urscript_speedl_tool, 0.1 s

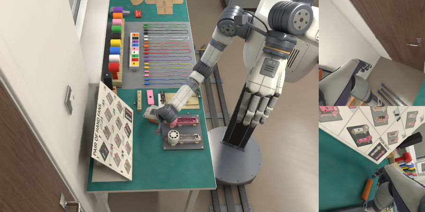R -1 1315 890, 14 94 31, -91 0 42, 48, tips 15 4 124, 15 91 125, 6 43 75, -10 40 66, -21 39 59. L 242 584 453, 0 100 0, 41 0 91, 96, tips 15 12 123, 21 -106 124, 4 -106 125, -13 -107 122, -28 -104 102. Base. Camera 1342, 2 80 60, 100 -2 0

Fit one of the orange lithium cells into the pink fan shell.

speedl(in_tool([0.003, 0.000, 0.005, 0.00, 0.00, 0.00]), a=5) # right
rq_move(126) # right
set_thumb([0.000, 0.000, 0.000]) # right
set_index([0.000, 0.000, 0.000]) # right
set_middle([0.000, 0.000, 0.000]) # right
set_ring([0.000, 0.000, 0.000]) # right
set_little([0.000, 0.000, 0.000]) # right
speedl(in_tool([0.000, 0.000, 0.000, 0.00, 0.00, 0.00]), a=5) # left
rq_move(0) # left
set_thumb([0.000, 0.000, 0.000]) # left
set_index([0.000, 0.000, 0.000]) # left
set_middle([0.000, 0.000, 0.000]) # left
set_ring([0.000, 0.000, 0.000]) # left
set_little([0.000, 0.000, 0.000]) # left
set_base([0.000, 0.000, 0.00])
